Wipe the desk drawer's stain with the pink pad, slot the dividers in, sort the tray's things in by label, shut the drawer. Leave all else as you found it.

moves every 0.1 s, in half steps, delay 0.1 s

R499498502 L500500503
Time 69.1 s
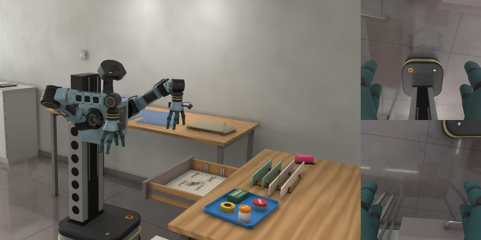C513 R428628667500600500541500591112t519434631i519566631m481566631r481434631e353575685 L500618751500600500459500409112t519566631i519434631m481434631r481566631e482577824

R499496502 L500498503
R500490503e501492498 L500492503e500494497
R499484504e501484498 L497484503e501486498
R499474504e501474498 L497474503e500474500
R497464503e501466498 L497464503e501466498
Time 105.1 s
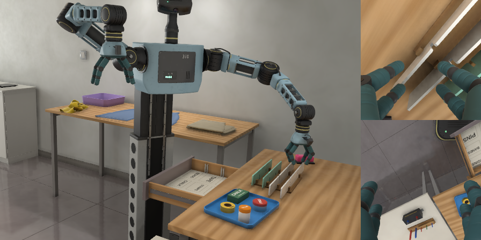C513 R444539575500600500585500552112t519434631i519566631m481566631r481434631e392486632 L638628644500600501401500490043t519530631i519470631m481470631r481530631e610537707

L469500437498552499500
L469498437498550499500
L471498439500550500500
L471498439500550500500
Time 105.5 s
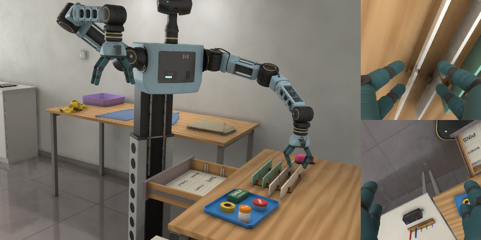C513 R444539575500600500585500552112t519434631i519566631m481566631r481434631e392486632 L633628633500600500402500521043t519530631i519470631m481470631r481530631e606539697

L471500439499550502500
L473500445499546502500
L478500455500538500500
L485498471498526499500
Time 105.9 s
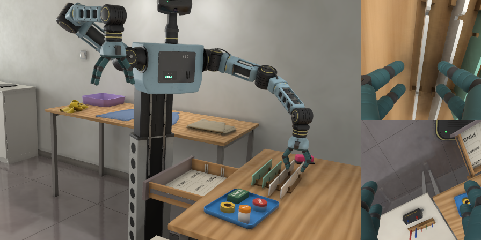C513 R444539575500600500585500552112t519434631i519566631m481566631r481434631e392486632 L628628623500600500411499545043t519530631i519470631m481470631r481530631e602541688

L490498487
hold
hold
hold
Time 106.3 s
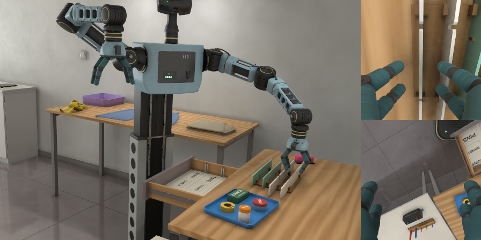C513 R444539575500600500585500552112t519434631i519566631m481566631r481434631e392486632 L627628621500600500414500551043t519530631i519470631m481470631r481530631e601542687

hold
hold
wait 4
L497514503t500489500i500511500m500512500r500489500
L497532503
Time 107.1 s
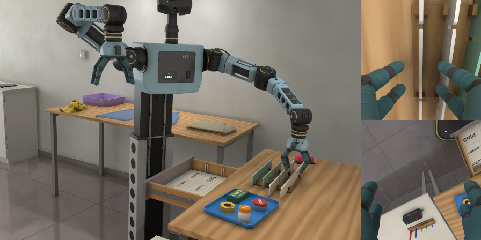C513 R444539575500600500585500552112t519434631i519566631m481566631r481434631e392486632 L627628621500600500414500550040t519528631i519472631m481472631r481528631e601542687

L497544503t500489500i500512500m500512500r500488500
L499544502t500498500i500504499m500504499r500495499
L499532502500500500500t500491497i500515495m500515495r500485495
L499518502t500498500i500505499m500505499r500495499
